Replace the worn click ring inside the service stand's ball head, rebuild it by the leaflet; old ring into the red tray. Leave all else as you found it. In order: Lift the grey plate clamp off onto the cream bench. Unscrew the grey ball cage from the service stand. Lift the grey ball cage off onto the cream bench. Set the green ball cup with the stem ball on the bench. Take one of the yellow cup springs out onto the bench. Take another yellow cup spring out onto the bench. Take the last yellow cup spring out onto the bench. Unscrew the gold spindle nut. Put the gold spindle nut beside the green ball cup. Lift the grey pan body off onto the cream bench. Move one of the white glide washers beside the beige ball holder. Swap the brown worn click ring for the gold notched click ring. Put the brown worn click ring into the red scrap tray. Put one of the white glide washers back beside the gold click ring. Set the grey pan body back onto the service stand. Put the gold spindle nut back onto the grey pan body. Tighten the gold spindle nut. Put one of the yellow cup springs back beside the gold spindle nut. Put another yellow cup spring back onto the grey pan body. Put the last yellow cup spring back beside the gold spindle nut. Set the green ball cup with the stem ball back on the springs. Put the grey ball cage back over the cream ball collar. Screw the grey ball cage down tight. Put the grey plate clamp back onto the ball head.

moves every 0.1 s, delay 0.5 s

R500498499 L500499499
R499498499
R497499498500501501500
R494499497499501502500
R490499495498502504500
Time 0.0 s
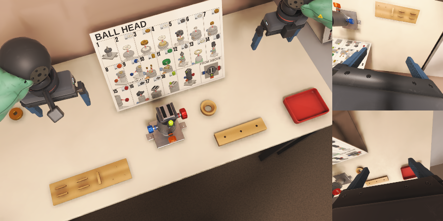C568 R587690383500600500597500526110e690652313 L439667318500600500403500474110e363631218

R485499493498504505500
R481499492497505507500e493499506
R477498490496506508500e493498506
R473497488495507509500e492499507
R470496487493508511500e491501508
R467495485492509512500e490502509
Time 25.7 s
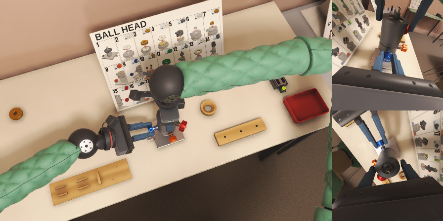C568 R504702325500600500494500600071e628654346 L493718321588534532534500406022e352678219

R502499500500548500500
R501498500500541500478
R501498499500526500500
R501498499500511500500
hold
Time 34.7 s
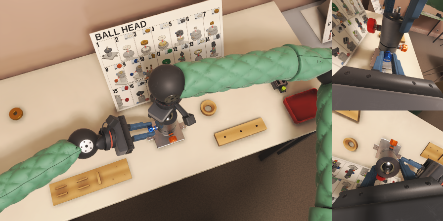C568 R504702325500600500452500412061e625671349 L493718321588534532534500406022e353678219

R501498499
hold
hold
hold
hold
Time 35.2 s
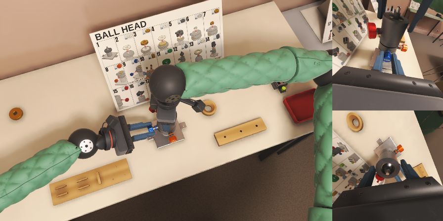C568 R504702325500600500493500400071e624675350 L493718321588534532534500406022e352678219

hold
R501499499500514500500e501498500
R501499499500529500500
R501498499500542501500
R501499499500551501500e503493499
R501499499500553500500
R501498499500554500500e502490499
R501499500499554500500
R502498500500554500500e501489498
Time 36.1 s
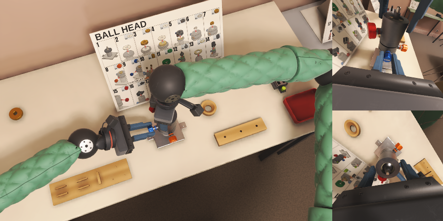C568 R504702325500600500472500404070e624673350 L493718321588534532534500406022e352678219

R502498499500554500500
R501498499500554500500
R501499499500555500500e500488498
R501499499500555500500
R501498499500554500500
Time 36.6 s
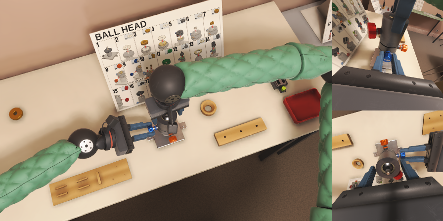C568 R504702325500600500404500473070e626668349 L493718321588534532534500406022e352678219

R501499499500555500500e500489498
R501498500500555500500
R501498499500555500500e500487497
R501499499500555500500
R501498499500554500500
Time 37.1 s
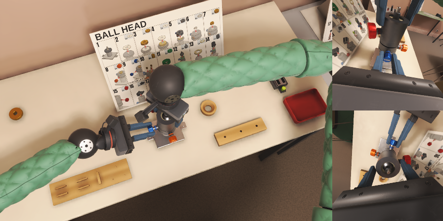C568 R504702325500600500427500568070e627660347 L493718321588534532534500406022e352678219

R501498499500555501500e501488497
R502499499500554501500
R501499499500555500500e499485496
R501499500500553500500
R501498500500544500500
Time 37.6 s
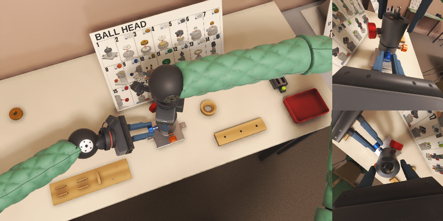C568 R504702325501600500522500597070e628652345 L493718321588534532534500406022e352678219

R502498499500535500479e499493498
R501498499500520500500
hold
hold
R502499499500497501500
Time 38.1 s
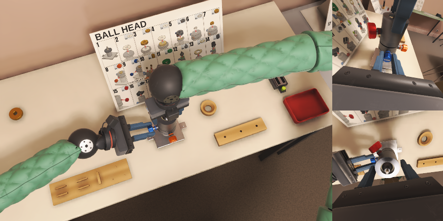C568 R504702325500600500595500531070e629643343 L493718321588534532534500406022e352678219

R502499499500486501500
R501499499500472500500e498512505
R501499499500459500500
R501499499500449501500e497518506
R501499499499446501500
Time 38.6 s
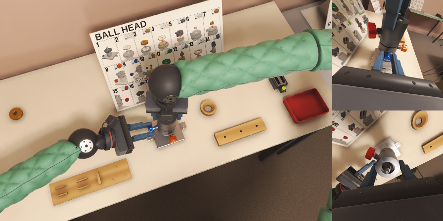C568 R504701325501600500600499498061e629640341 L493718321588534532534500406022e352678219

R501499499499447501500
R501499499499446501500e498521506
R501499499500446500500
R501499499500446500500
R501499499499445500500e496518505
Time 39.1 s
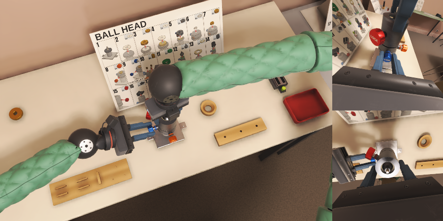C568 R504701325500600500584499555061e629645343 L493718321588534532534500406022e352678219

R501499499499444500500
R502499498499446500500
R502499499499446500500e497518504
R502499499499445500500
R502499498500445500500e497518504
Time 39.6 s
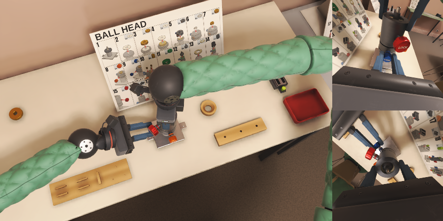C568 R504701325500600501497499600061e628654346 L493718321588534532534500406022e352678219

R502499498500446500500
R502499499500446499500e495514503
R502499499500445499500
R502499499500447500500
R502499499500446500500e494514502
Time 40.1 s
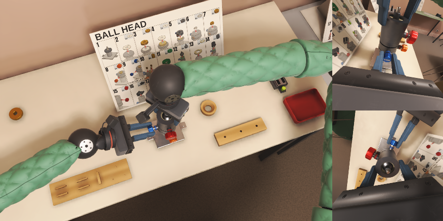C568 R504701325500600500412499547061e627662348 L493718321588534532534500406022e353678219

R502499499500444499500
R502498499500446500500
R502498499500455500500e496509501
R502497499500465500500
R502497499500481500500
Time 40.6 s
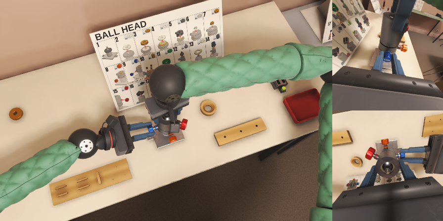C568 R504701325499600500414500449061e625670349 L493718321588534532534500406022e352678219

R501498499500494500500
R501498499
hold
hold
hold
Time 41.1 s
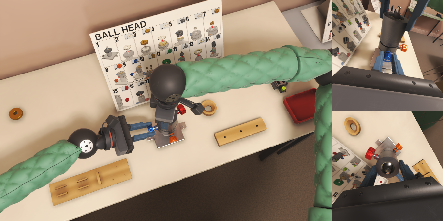C568 R504701325500600500487500401061e624674350 L493718321588534532534500406022e352679219

L501499499500500500523
hold
hold
hold
hold
hold
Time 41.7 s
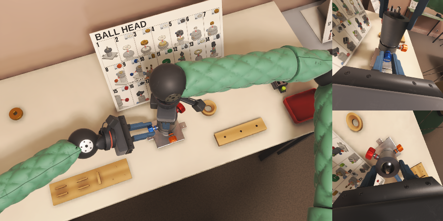C568 R504701325500600500492500400061e624675350 L493718321588534532534500406022e352678219

R501494499 L499498499
R501486499 L494496497
R501478499e497484499 L487493494
R501473499e501471497 L481491491
R502471499e501471496 L477489490
R502472499e498481497 L476489490
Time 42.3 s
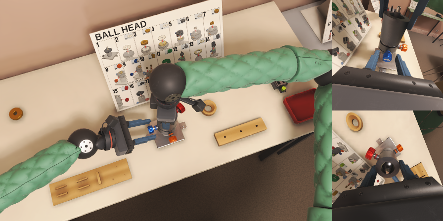C568 R504701325500600500492500400061e624675350 L493718321588534532534500406045e352679219

R504470502500501500500e500486498 L478491492
R508469505500504500500e502486497 L484493495
R517477510500509500500e513492496 L492495496
R528492516500514500500e525500494
R535503520501517500500e534507493
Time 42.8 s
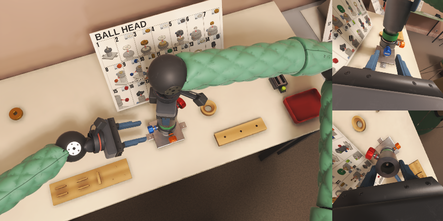C568 R504690324500600500492500400061e624663348 L484715317588534532534500406045e350680208

R536508521501518500500e534509492
R534510521500519499500e533509492
R533510520500518499500e532509491
R535511520500518500500
R536513520500519500500
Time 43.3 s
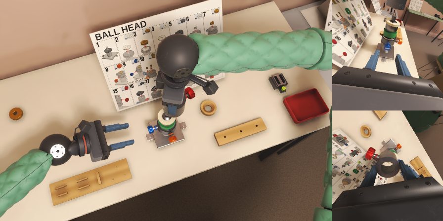C568 R511679329500600500480499402061e632657346 L476712315588534532534500406045e349681200

R535513521500519500500
R534514521500518500500e528510488
R534515521500518500500
R534514519501518500500
R534516520501518499500
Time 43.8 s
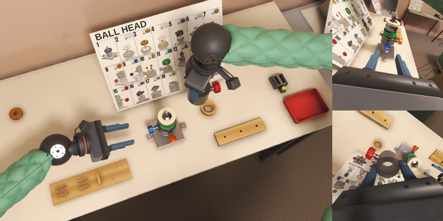C568 R529685341500600500448500415061e651661340 L476712315588534532534500406045e349681199

R534517520500518499500
R534518520500518500500e523511486
R534518520500518500500e524511485
R535520521500519500500e520511486
R534524521500519500500e520514486
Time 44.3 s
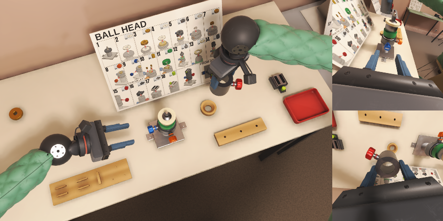C568 R548694353499600500421500439061e669667332 L476712315588534532534500406045e349681199

R530528518500516500500e516513488
R525534514500513500500
R517533509501508500500
R507526504501504500500
R501518500
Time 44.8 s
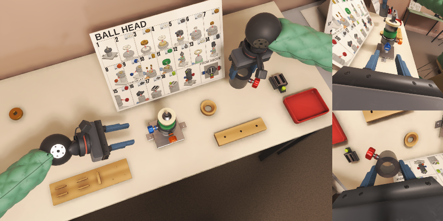C568 R566705365500600500405500470061e683673323 L476712315588534532534500406045e349681199

R499511499
R500505499
hold
R501500498500500500512
hold
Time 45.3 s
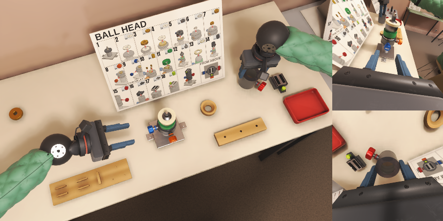C568 R577722372499600500400499490061e691680317 L477712315588534532534500406045e349681199

hold
hold
hold
hold
hold
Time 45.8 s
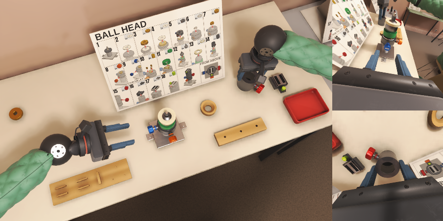C568 R577725372499600500400499491061e691681317 L476712315588534532534500406045e349681199

hold
R499499499 L499498499
hold
L500499499
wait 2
R500488500
R498477498
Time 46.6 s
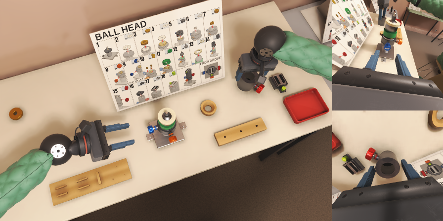C568 R577726371500600500400500491073e691682317 L476712315588534532534500406045e349681199

R485471489500504500500e486487511
R470470480500509500500
R460471474500513500500
R455475471500514500500
R454479470499514500500e463485525
R454481469499515500500
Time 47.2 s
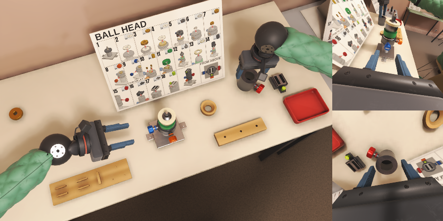C568 R576720371499600500400499492073e690680318 L476712315588534532534500406045e349681199

R453481469500515500500
R454483469500514500500
R454483469500515500500e456485521
R453484469500515501500e454483519
R454485469500515501500e453484517
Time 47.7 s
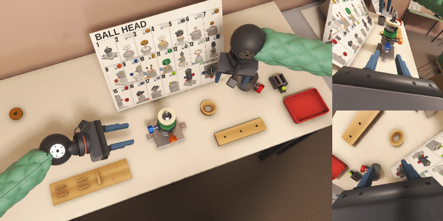C568 R553706356500600500401500517073e676672328 L476712315588534532534500406045e349681199

R454487469499515500500e450485516
R454489469499515500500e448485514
R457493471500514501500e451488511
R470500479500510501500e466496508
R485506489500505501500e481503505
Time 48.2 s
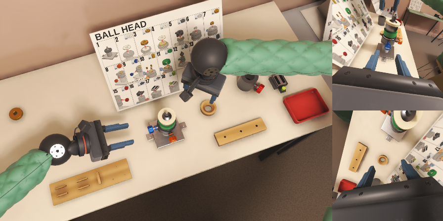C568 R526698339500600501410500544073e653662340 L476712315588534532534500406045e349681199

R495506495
hold
R501499499500500500500
hold
hold
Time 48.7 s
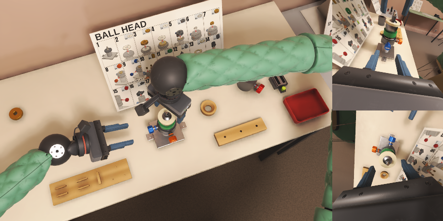C568 R505695325500600500423500564073e629654346 L476712315589534532534500406045e349681199

hold
hold
hold
hold
R502499499
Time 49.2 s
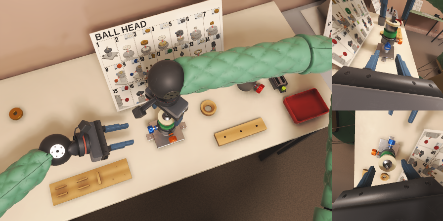C568 R504697325500600500424500564073e627655346 L476712315588534532534500406045e349681199

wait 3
R502507500
R502517500
R502525500
R502528499
R501522499
R501514499e498509502
R501505499e498504501
